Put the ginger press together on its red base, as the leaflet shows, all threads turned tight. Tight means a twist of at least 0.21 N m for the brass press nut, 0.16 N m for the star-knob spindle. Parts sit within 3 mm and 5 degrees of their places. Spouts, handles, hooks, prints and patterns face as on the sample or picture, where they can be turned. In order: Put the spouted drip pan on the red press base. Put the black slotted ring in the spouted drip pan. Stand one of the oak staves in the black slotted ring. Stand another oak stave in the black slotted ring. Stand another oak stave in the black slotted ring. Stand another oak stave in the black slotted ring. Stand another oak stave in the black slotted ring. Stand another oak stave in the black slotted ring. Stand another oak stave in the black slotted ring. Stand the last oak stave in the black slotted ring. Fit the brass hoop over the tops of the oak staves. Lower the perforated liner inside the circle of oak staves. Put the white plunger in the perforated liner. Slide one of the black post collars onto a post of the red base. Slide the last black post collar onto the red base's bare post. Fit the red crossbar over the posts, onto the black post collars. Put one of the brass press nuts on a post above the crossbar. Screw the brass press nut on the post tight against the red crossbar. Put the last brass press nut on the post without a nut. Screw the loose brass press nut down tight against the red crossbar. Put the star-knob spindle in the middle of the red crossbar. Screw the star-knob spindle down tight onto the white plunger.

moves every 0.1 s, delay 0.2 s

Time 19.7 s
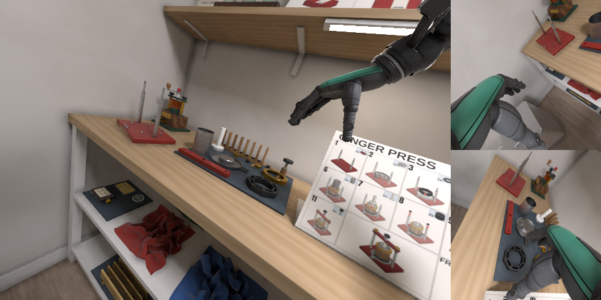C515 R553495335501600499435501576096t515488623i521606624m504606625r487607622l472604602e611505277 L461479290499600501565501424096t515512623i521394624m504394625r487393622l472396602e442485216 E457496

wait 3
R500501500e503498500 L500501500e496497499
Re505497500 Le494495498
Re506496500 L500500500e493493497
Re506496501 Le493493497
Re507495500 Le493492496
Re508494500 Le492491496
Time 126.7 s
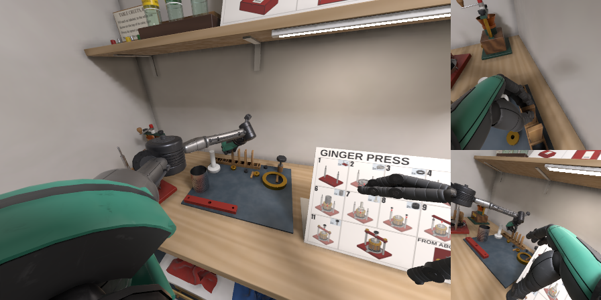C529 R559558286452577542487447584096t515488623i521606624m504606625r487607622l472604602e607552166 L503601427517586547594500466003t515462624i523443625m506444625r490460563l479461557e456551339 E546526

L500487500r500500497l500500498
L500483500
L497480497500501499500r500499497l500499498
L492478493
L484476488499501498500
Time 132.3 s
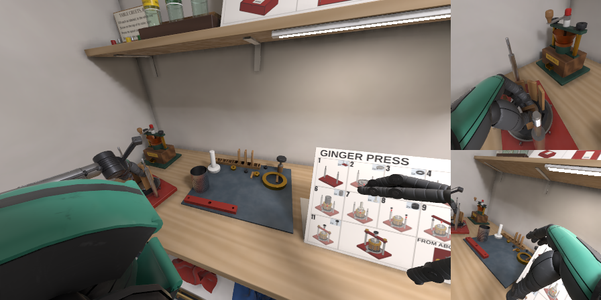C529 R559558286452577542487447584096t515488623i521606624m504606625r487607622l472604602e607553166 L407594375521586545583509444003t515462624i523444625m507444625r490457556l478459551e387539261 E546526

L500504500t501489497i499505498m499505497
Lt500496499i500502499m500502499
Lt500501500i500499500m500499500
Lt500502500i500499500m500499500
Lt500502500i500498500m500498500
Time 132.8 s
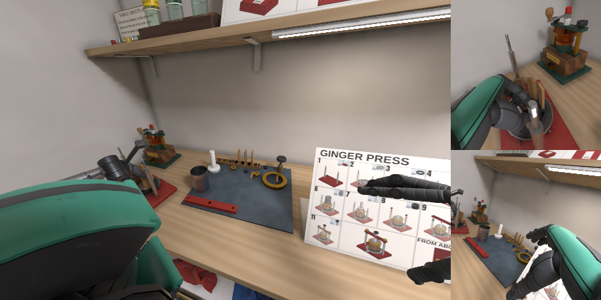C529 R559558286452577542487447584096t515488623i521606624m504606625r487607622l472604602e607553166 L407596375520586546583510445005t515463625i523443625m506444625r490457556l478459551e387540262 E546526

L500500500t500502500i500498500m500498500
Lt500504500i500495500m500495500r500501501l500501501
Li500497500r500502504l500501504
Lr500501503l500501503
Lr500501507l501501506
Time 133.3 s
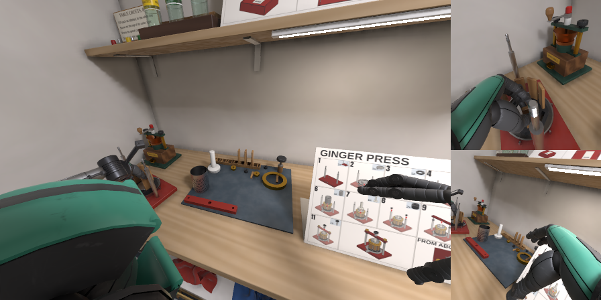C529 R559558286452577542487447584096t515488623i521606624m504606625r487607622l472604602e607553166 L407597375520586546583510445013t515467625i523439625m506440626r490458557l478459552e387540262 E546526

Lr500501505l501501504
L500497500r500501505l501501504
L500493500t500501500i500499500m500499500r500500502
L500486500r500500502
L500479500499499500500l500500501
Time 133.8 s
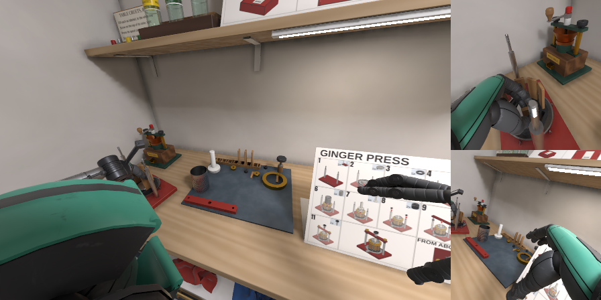C529 R559558286452577542487447584096t515488623i521606624m504606625r487607622l472604602e607553166 L407596375520586546583510445016t515468625i523438625m506438626r490460565l479461558e387539261 E546526

L499469501
L499461502498499500500
L502457503497498500500
L507459505497497500500e500491512
L516468508497497501500
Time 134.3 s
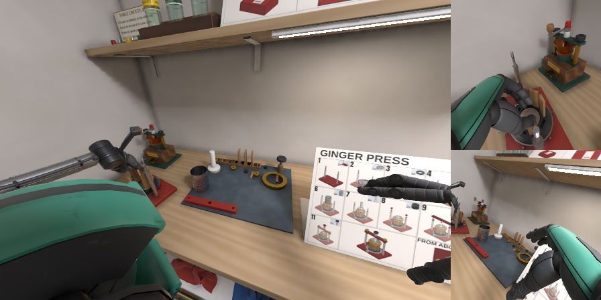C529 R559558286452577542487447584096t515488623i521606624m504606625r487607622l472604602e607553166 L406581376519588545584509446018t515469625i523437625m506437626r490460566l478461560e387533262 E546526

L526479512497497501500
L538492515496497500500
L546501517496497500500
L550506519497497501500
L551508520497497501500
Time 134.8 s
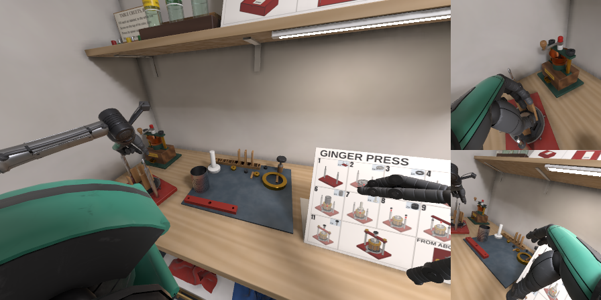C529 R559558286452577542487447584096t515488623i521606624m504606625r487607622l472604602e607553166 L419569381516590540587507451018t515469625i523437625m506437626r490460566l478461560e389530280 E546526

L550510521497497500500
L550511521497497500500
L549512521497497500500
L549511522498498500500
L549511522498498500500
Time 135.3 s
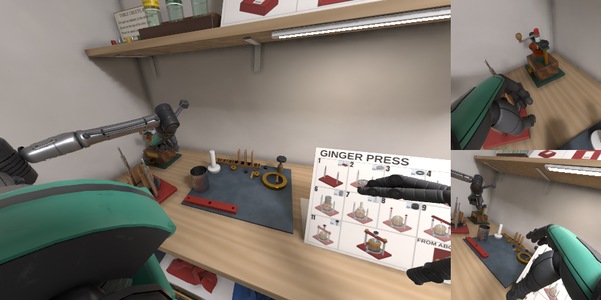C529 R559558286452577542487447584096t515488623i521606624m504606625r487607622l472604602e607553166 L446575392513593535589505455018t515469625i523437625m506437626r490460566l478461560e401534309 E546526

L549511522498498500500
L548512522498498500500
L548512523498498500500
L548512523498498500500
L548511523498498500500e553511524
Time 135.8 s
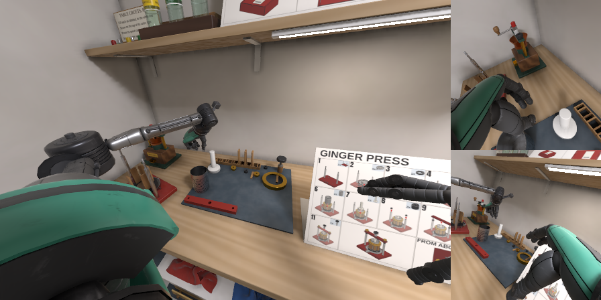C529 R559558286452577542487447584096t515488623i521606624m504606625r487607622l472604602e607553166 L471581404511594532591503459018t515469625i523437625m506437626r490460566l478461560e423543330 E546526

L548511524498498500500e556507520
L548510524498498500500e559505515
L546511523498498500500
L543512522498498500500
L536513518499498500500
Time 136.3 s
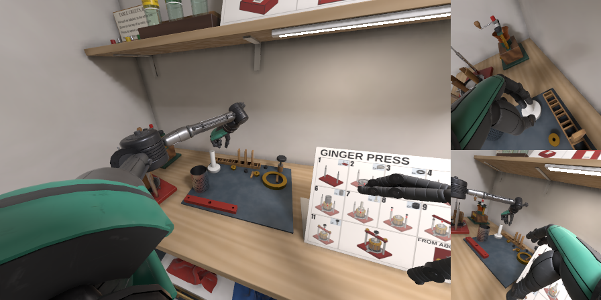C529 R559558286452577542487447584096t515488623i521606624m504606625r487607622l472604602e607552166 L496587416509596527593501463018t515469625i523437625m506437626r490460566l478461560e454547339 E546526

L527511514499499500500
L516509509
L508506505
L502503502
L499501501501499500500
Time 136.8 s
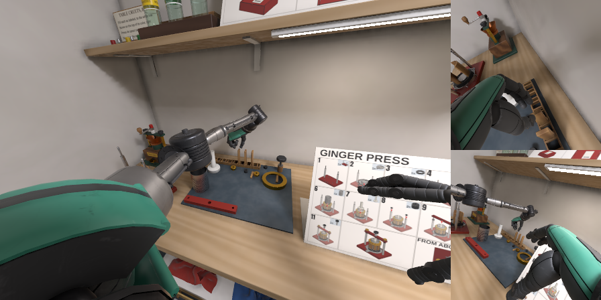C529 R559558286452577542487447584096t515488623i521606624m504606625r487607622l472604602e606552166 L511593424508597524594501465018t515469625i523437625m506437626r490460566l478461560e476547338 E546526

hold
hold
L501501500
L501504501500500499500
L501507501
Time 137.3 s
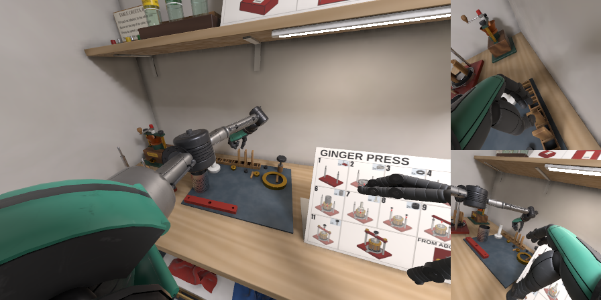C529 R559558286452577542487447584096t515488623i521606624m504606625r487607622l472604602e607553166 L511594424508596525594501466018t515469625i523437625m506437626r490460566l478461560e476548337 E546526

L500509501
L500510501
L500510500
L500508500
L500505500
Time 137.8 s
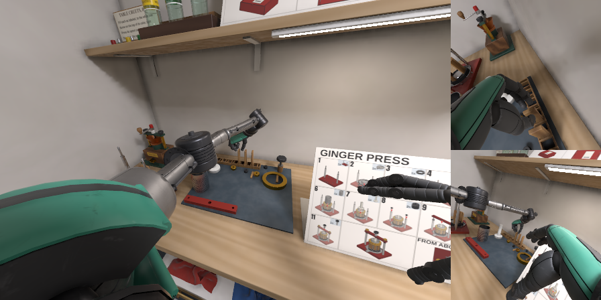C529 R559558286452577542487447584096t515488623i521606624m504606625r487607622l472604602e607553166 L512598425509596525594500466018t515469625i523437625m506437626r490460566l478461560e478549337 E546526

hold
hold
Lt500496500i500503500m500503500
Lt500494500i500505500m500506500
Lt500494500i500505500
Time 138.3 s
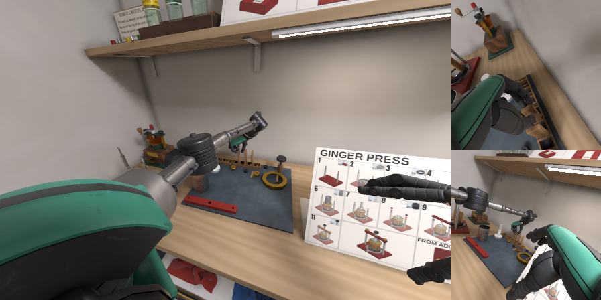C529 R559558286452577542487447584096t515488623i521606624m504606625r487607622l472604602e607553166 L512600425509596525594500466017t515469625i523438626m506437626r490460566l478461560e478550337 E546526

Lt500494500i500506500m500506500
Lt500494500i500506500m500506500
Lt500499500i500504500m500501500
Lt501493497i500502498m500503498r500500499l500500499
Lt502487495i499504498m499505497r500500497l501500497
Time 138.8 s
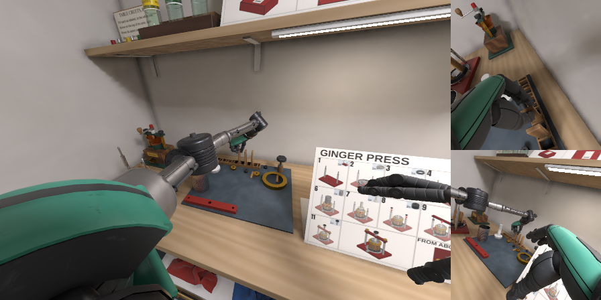C529 R559558286452577542487447584096t515488623i521606624m504606625r487607622l472604602e607553166 L512600425509596525594500466005t515464626i524444626m507444627r490460566l478461560e478550337 E546526

Lt502482493i499506497m499507496
L500497500t502484494r500500497
L500494499i498508497m500508496r500500497l501499497
L500489499
L499486500r500500497
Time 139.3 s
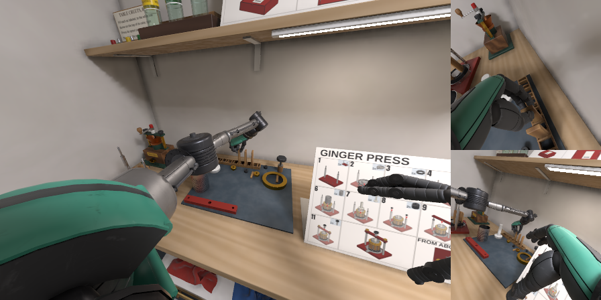C529 R559558286452577542487447584096t515488623i521606624m504606625r487607622l472604602e607552166 L512599424509596525594500466003t515462624i524444625m506444625r490460562l479461556e478550337 E546526

L498483500500501500500r500500497l500500498
L496482498500502499500
L489483496499503499500r500499497l500500498
L481486493499505499500e462495506
L471490489498507498500
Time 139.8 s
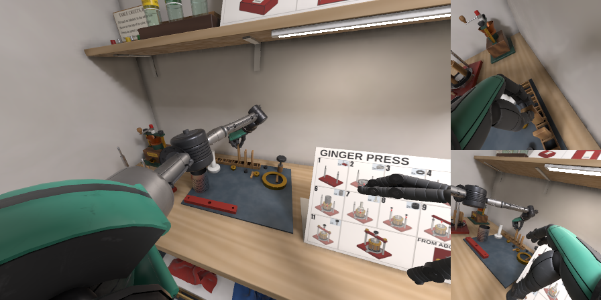C529 R559558286452577542487447584096t515488623i521606624m504606625r487607622l472604602e606553166 L510591424510596525593500463003t515462624i524444625m507444625r490460558l479460553e471547339 E546526

L464493486497509497500r500499499l500499499
L463495486497510497500
L468496487498509497500
L476497490498506498500r499499499l500499499
L485499494498504499500
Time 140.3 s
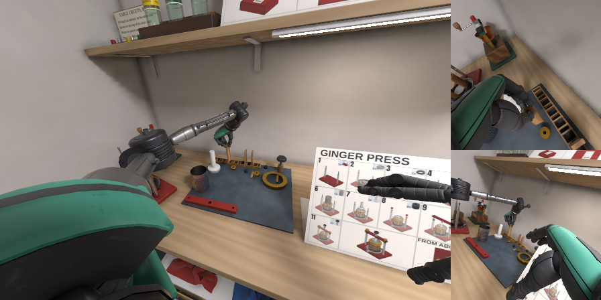C529 R559558286452577542487447584096t515488623i521606624m504606625r487607622l472604602e607553166 L494587417518596519586494450003t515462624i524444625m507444625r490458557l478459551e444546338 E546526

L493500497
hold
hold
hold
L500499500
R500499500
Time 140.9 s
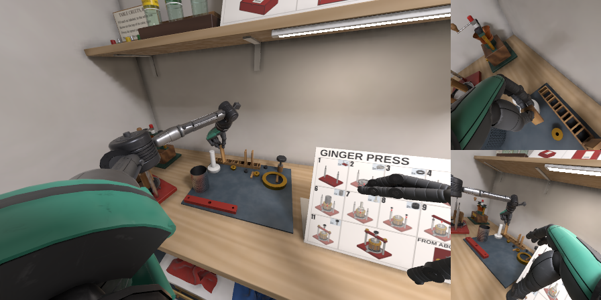C529 R559558286452577542487447584096t515488623i521606624m504606625r487607622l472604602e607553166 L489587415519597517584493447003t515462624i524444625m507444625r490458556l478458551e438546336 E546526

Re502504501 L500498500e499504501
R500498500e503508503 Le499508501
Re504511503 Le499512502
R500497500e504511504 Le499512502
Re505513505 Le499514503
Re506515506 Le500516503
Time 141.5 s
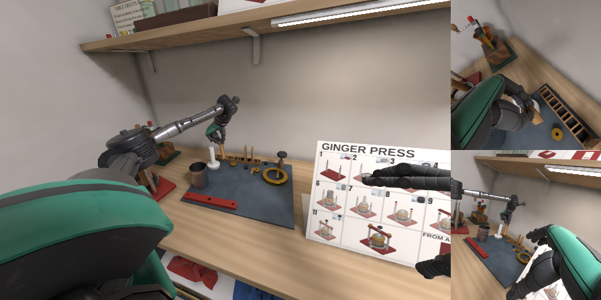C530 R557552284452577542487447584096t515488623i521606624m504606625r487607622l472604602e606550166 L487581413519597517585493447003t515462624i524444625m507444625r490458556l478458551e436544335 E546526

Re506516507 Le500518504
Re507516508 Le501518504
Re507517509 Le502519505
Re507517509 L500499499500501500500e502520504
Re507516509 Le502518504
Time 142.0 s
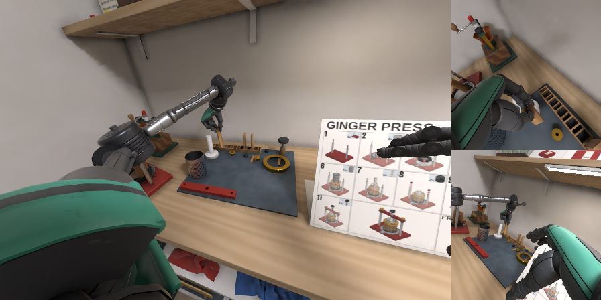C532 R553539280452577542487447584096t515488623i521606624m504606625r487607622l472604602e606546166 L483568409519597517585493447003t515462624i524444625m507444625r490458556l478458551e433540333 E546526

Re507515509 Le503517504
Re507514509 Le504516505
R500499500e506512508 L500500500e503514504
R500500500e504510507 L500501500e503511503
Re503507505 Le502508502
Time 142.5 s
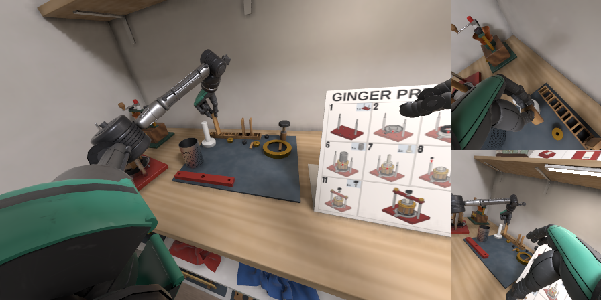C534 R549526276452578541486447584096t515488623i521606624m504606625r487607622l472604602e606541167 L478555405519597517585493447003t515462624i524444625m507444625r490458556l478458551e429537331 E546526

R499501499 L500501499
Lt501486495r500499500
L500500500
hold
hold
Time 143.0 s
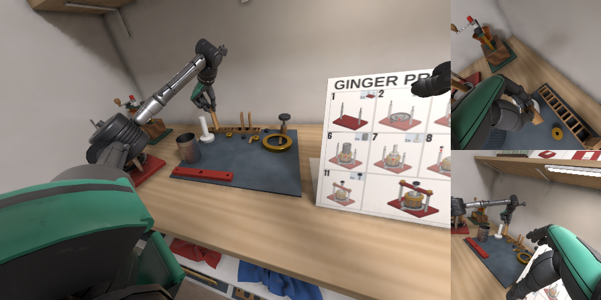C535 R547524275452577541486447584096t515488623i521606624m504606625r487607622l472604602e606540168 L477553404519597518585493447003t515462624i524444625m507444625r490457556l478458551e429536330 E546526

L499501500
L495501498500502499500
R500500500 L489501495500504498500
L479502490500507496500
L471503486500511495500
L462503482500514494500
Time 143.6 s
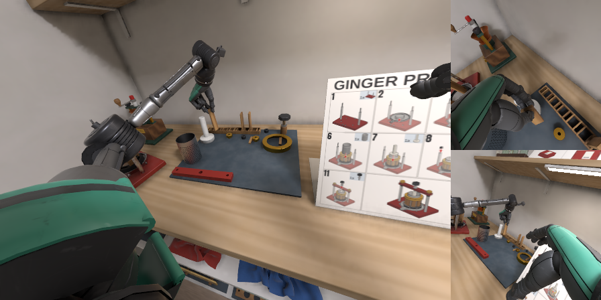C535 R548524275452577541486447584096t515488623i521606624m504606625r487607622l472604602e606540168 L473554402521596517582491444003t515462624i524444625m507444625r490457556l478458551e422536327 E546526

L457502479501515493500
L454501479500515494500e452491452
L453501479499514495500e461495453
L452501481499513498500e469498456
L451499482499511500500
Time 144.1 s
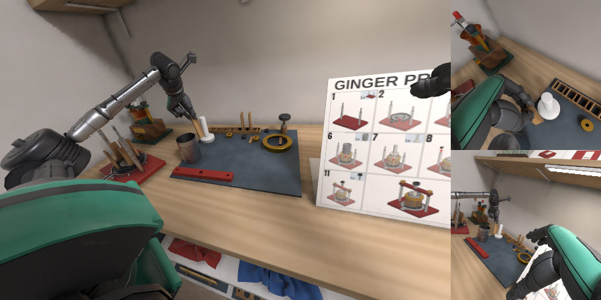C535 R547523275452577541486447584096t515488623i521606624m504606625r487607622l472604602e606540168 L453554392534593510565484425003t515462624i524444625m507444625r490457556l478458551e397532305 E546526

L449500482498510501500
L450500483497511502500
L450500483496512504500
L451500482496512505500
L453500478496511504500e493505477
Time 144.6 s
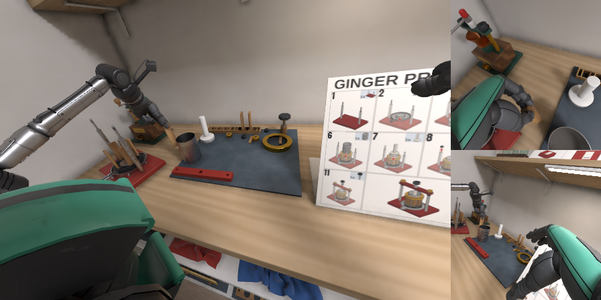C535 R547524275452577541486447584096t515488623i521606624m504606625r487607622l472604602e606540168 L427555382534594499548482414003t515462624i524444625m507444625r490457556l478458551e387531286 E546526

L456499474496510503500
L458497470495508502500
L461494468495507501500
L464494472495506500500
L469495480494507500500
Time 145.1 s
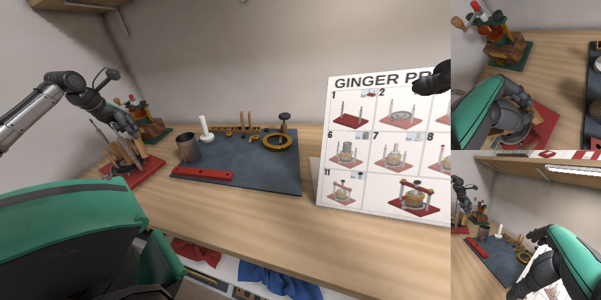C535 R547523275452577541486447584096t515488623i521606624m504606625r487607622l472604602e606540168 L402554368528595486534477409003t515462624i524444625m507444625r490457556l478458551e384532273 E546526

L475498494493507501500
L482501506493508502500
L489505514493507502500
L495507515494506502500
L498507511
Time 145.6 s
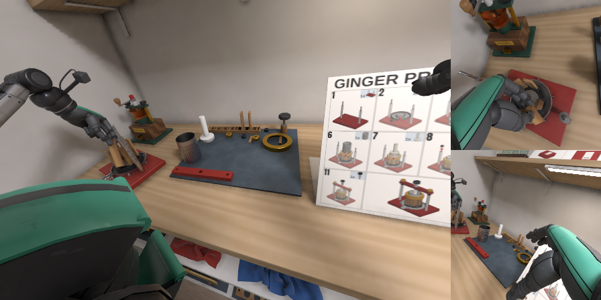C535 R547523275452577541486447584096t515488623i521606624m504606625r487607622l472604602e606540168 L388552363524593472522467408003t515462624i524444625m507444625r490457556l478458551e385530277 E546526

L499506505499501501500
hold
L500501500
hold
hold
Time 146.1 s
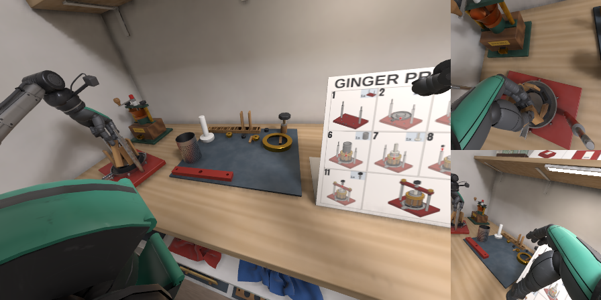C535 R547523275452577541486447584096t515488623i521606624m504606625r487607622l472604602e606540168 L387555367521592467519463409003t515462624i524444625m507444625r490457556l478458551e386529281 E546526

L499502502502500500500
L498504503503499500500
L498505502
L499504501
L501503502
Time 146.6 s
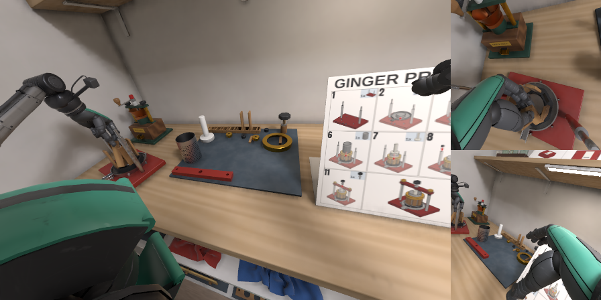C535 R547523275452577541486447584096t515488623i521606624m504606625r487607622l472604602e606540168 L386557368521593470520465408003t515462624i524444625m507444625r490457556l478458551e385530280 E546526

L502502503
L502501503t502486495
L502500502501500500500
L500498496506499500500
L499497489512499500500
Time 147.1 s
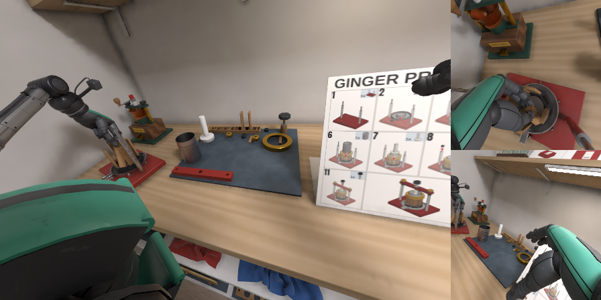C535 R547523275452577541486447584096t515488623i521606624m504606625r487607622l472604602e606540168 L387558369521593470520466408003t515462624i524444625m507444625r490457556l478458551e385530281 E546526

L498497484516499500500
L498498482518499499500
L498499483518499498500e498528460
L498501484516499498500e502534467
L498502489511499499500e503528481
